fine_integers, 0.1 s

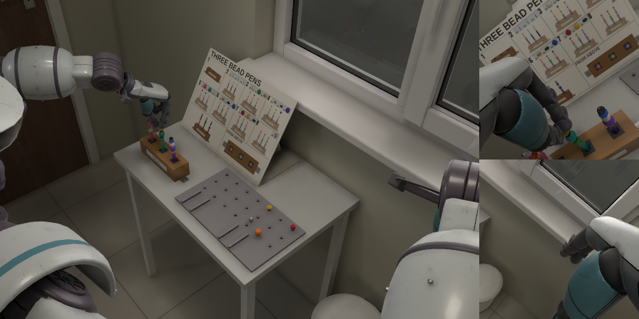R 594 -582 1175, -1 0 -100, 100 0 -1, 119, tips 21 -14 152, 30 130 154, 6 130 155. L 752 324 891, 4 -1 -100, -97 24 -4, 0, tips 14 -51 153, 32 -61 154, 9 -56 87. Base. Camera -16 -640 1823, 57 47 -67, 64 -77 0
59389,-58228,117546,-22170,-22171,78,11900,2127,-1355,15192,2995,12957,15361,573,13025,15452,75166,32378,89146,-19193,24539,-447,0,1379,-5096,15311,3225,-6128,15383,892,-5583,8651,0,0,0

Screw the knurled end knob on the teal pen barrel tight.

59394,-58241,117546,-22168,-22169,82,11900,2124,-1353,15192,2996,12954,15362,572,13023,15453,75257,32386,89144,-19189,24536,-454,0,773,-4596,15310,3690,-6895,15535,892,-5583,8663,-4,-6,-1
